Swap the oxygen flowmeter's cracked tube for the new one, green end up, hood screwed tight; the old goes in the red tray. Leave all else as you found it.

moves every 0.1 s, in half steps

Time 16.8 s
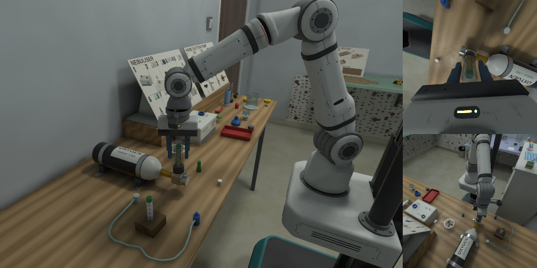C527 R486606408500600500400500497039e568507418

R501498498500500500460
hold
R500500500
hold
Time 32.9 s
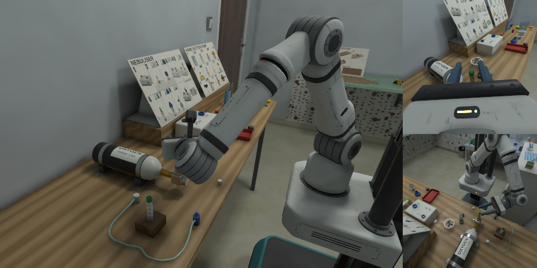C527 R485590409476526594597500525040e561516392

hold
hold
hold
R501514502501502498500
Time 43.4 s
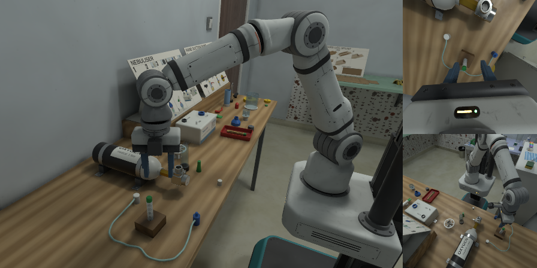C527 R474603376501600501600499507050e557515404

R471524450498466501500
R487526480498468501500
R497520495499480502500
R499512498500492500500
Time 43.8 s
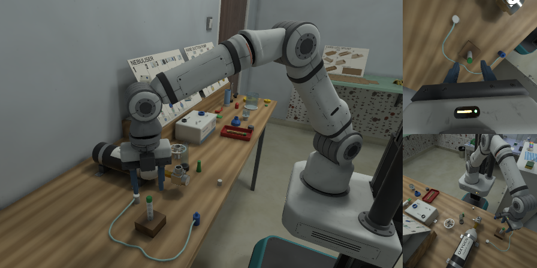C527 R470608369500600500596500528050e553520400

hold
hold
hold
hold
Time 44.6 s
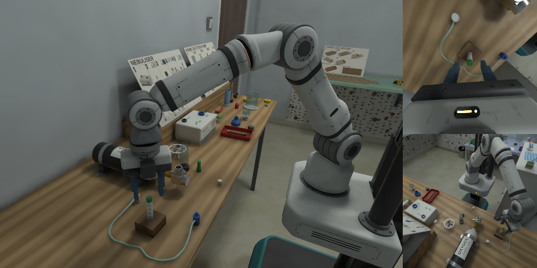C527 R470612369500600500596500529050e551521400

R500550500500500500482
R500542500
R500532500
R502516501
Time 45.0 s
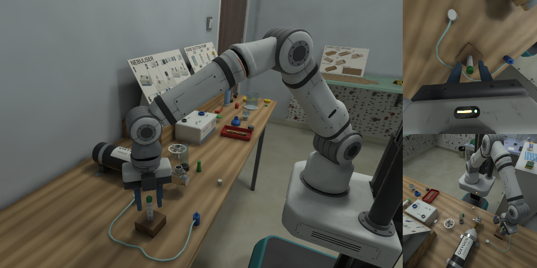C527 R470621369500600500596500529035e549523399

hold
hold
R500500500500500500468
hold
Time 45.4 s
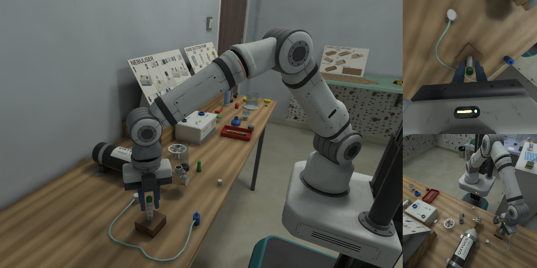C527 R470621369500600500596500529019e549523399

hold
hold
hold
hold
R500480500
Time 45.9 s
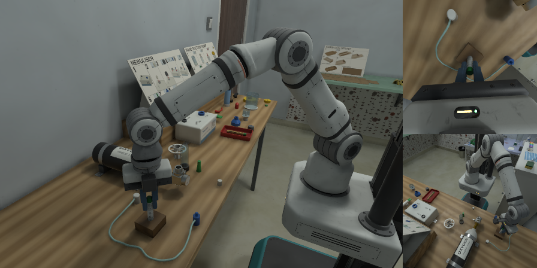C527 R470621369500600500596500529014e549523399

R500458500
R500436500
R502426501500498500500
R503412505500496500500
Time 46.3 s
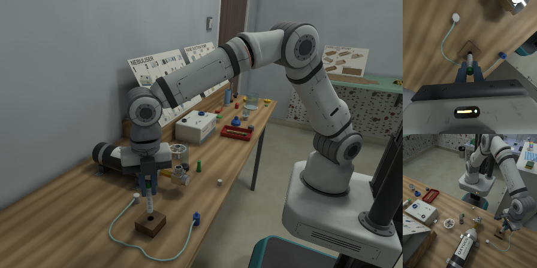C527 R470610369500600500596500529014e552520400

R506404514500496500500
R515418540500496500500
R527444566
R535470587501496498500
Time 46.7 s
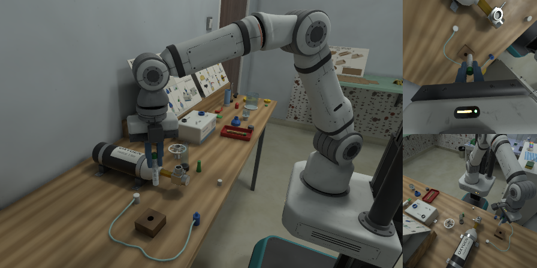C527 R474592379500600500595500532014e559513405

R538490597
R538500599500496500500
R538502597
R535508587502496501500
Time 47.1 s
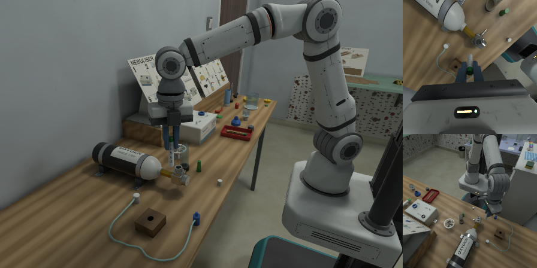C527 R482592399500600499594501535014e569507415

R530518575502496499500
R520526547501496498500
R508526521
R501518504502498501500
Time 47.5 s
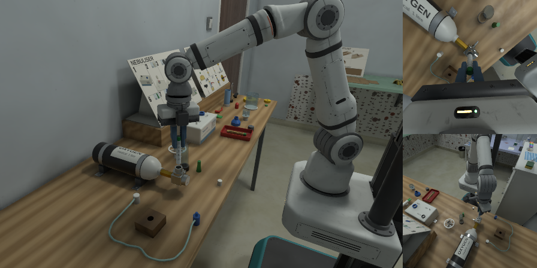C527 R486597408500600500593500537014e572505418

R499510502
hold
hold
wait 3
R501506498
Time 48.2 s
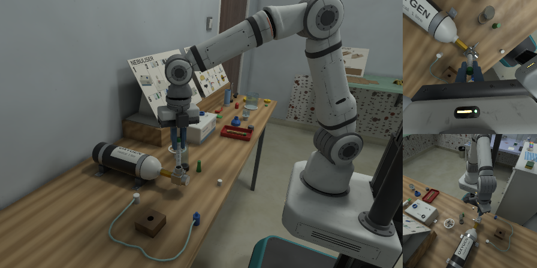C527 R486598408500600500593500537014e571505418

R501514498
R501518498
R500518500
R500518500
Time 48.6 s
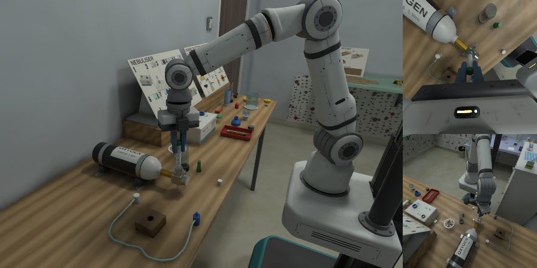C527 R486601408500600500593500537014e570505418

R500520500
R500514500
hold
hold
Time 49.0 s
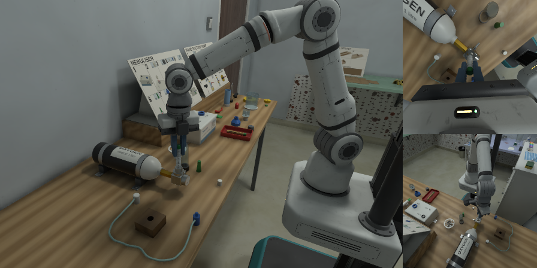C527 R486604408500600500593500537014e569506418

R500502500498500499526
hold
hold
hold
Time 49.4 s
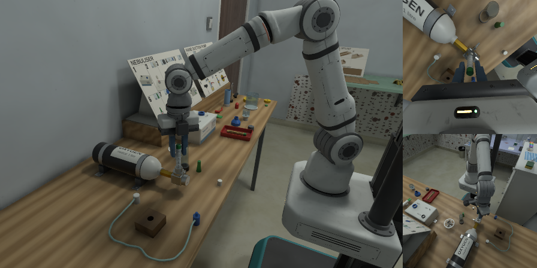C527 R486604408500600500593500537028e569506418

hold
hold
hold
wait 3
R500478500
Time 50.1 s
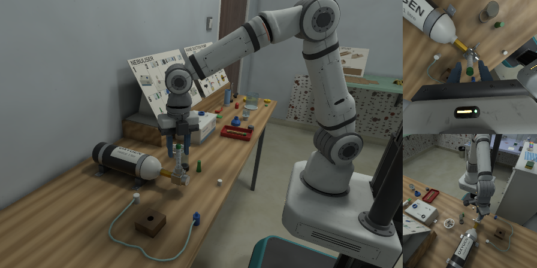C527 R486604408500600500593500537040e569506418

R501452502502498501500
R502428515502488501500
R504424535501476498520
R507452569501464498500
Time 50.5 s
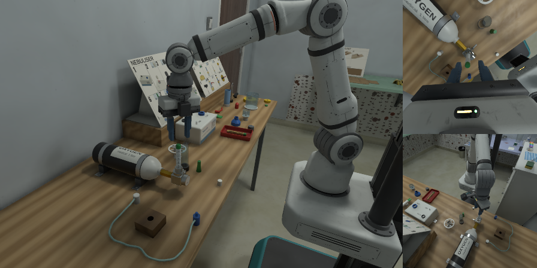C527 R486590413500600500588500548040e574504420

R509490596500456500500
R510520609500454500500
R512538603501452498500
R508562573501452498500
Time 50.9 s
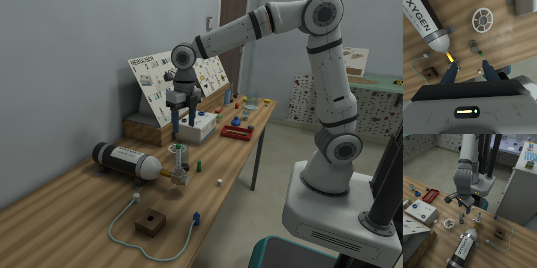C527 R488595434500600500566500575060e575503426

R504580543500452500500
R501568517500452500500
R501546504500456500500
R500522500502472501500
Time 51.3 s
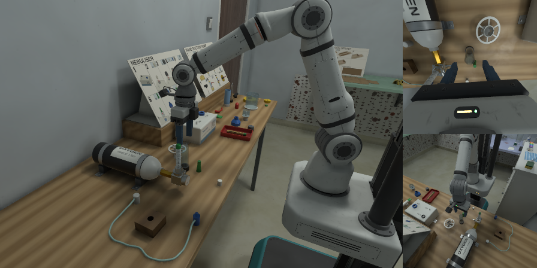C527 R489608438500600500539500592060e570505429

R500512500502488501500
hold
hold
hold
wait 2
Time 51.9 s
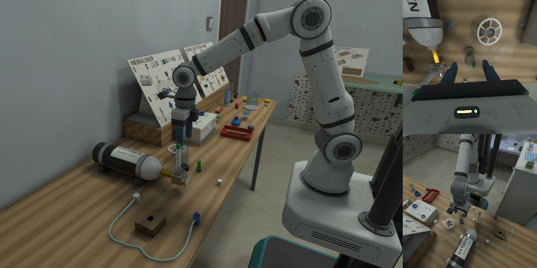C527 R489608438500600500537500593060e570506429

R501520498
R501542498500500500486
R501564498
R500572500
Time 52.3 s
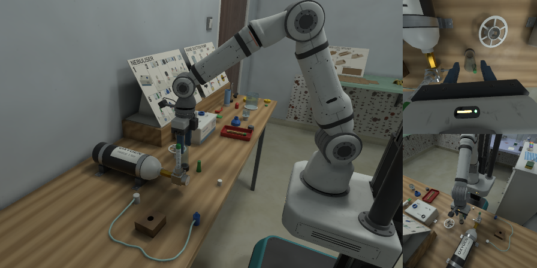C527 R489618438500600500537499593046e566508429

R500564500
R500544500
R500520500
R500506500
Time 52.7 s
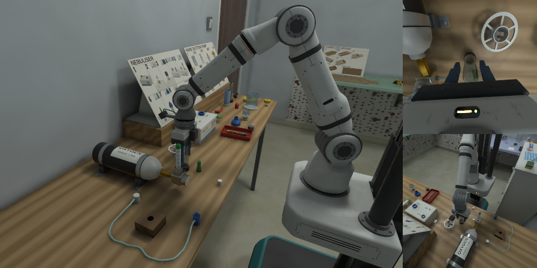C527 R489626438500600500537499593046e561510429

R500500500
R502500501500500500460
R500498500500500500460
R500498500500500500460
R500498500500500500462
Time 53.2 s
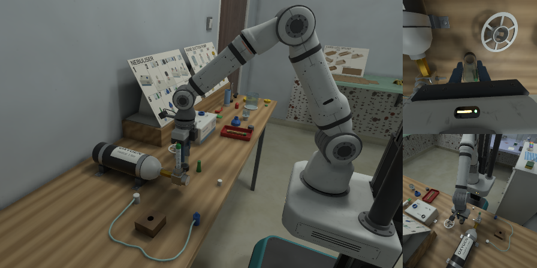C527 R489626438500600500537499593029e561510429

hold
R500500500
hold
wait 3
R500478500500498500500
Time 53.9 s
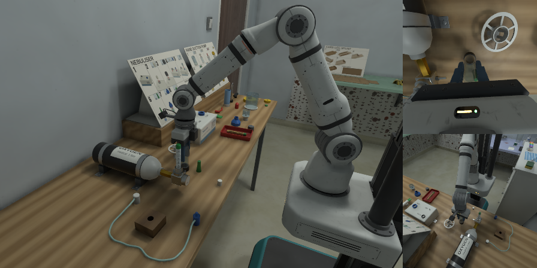C527 R489626438500600500537499593028e561510429

R500454500500496500500
R502424501499494502500
R502406501500490500500
R500392500500490500500
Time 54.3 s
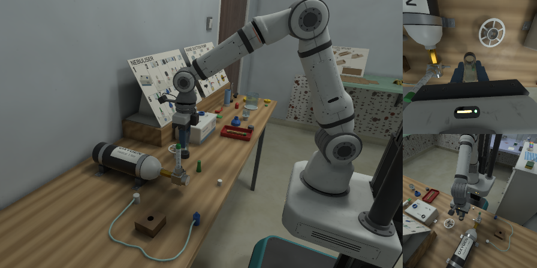C527 R489609438500600500531500595028e568506429

R501390498500490500500
R501390498498490499500
R499390496499490498500
R498396479501490498500
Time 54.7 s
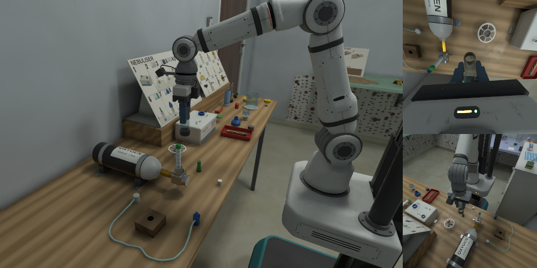C527 R488586437500600500524500597028e577503428

R496408455500490500500
R493436425500490500500
R490464405500490500500
R488486399500490500500
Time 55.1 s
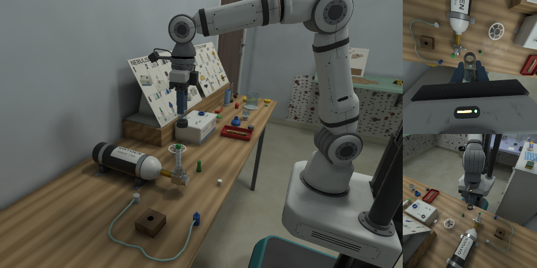C527 R487575423500600500518500598028e579502423

R492494406500490500500
R492508433498490499500
R495516461498490499500
R498512485
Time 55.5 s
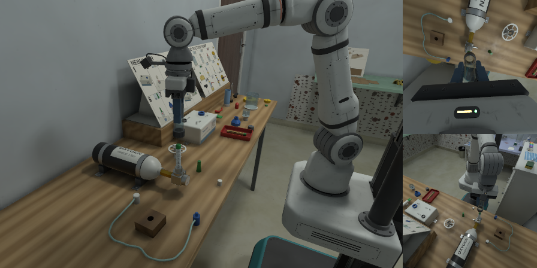C527 R486576408500600500510500600028e577503419

hold
hold
hold
R500518500
R500540500
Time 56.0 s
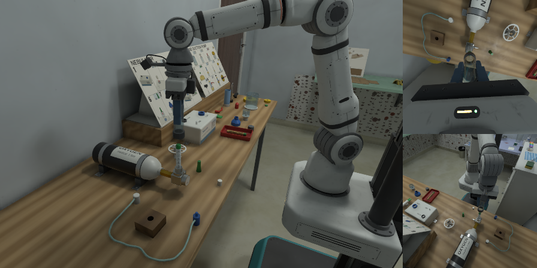C527 R486577408500600500510500600028e576503419

R500562500
R500574500
R500582500
R500580500
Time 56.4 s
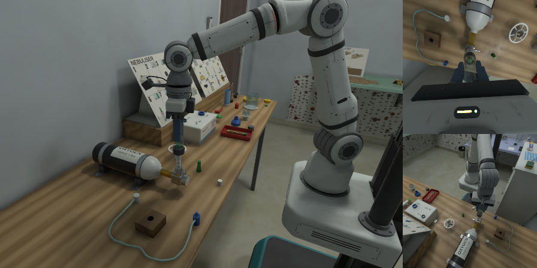C527 R486592408500600500510500599028e573504419

R500564500
R500546500
R500532500
R500524500
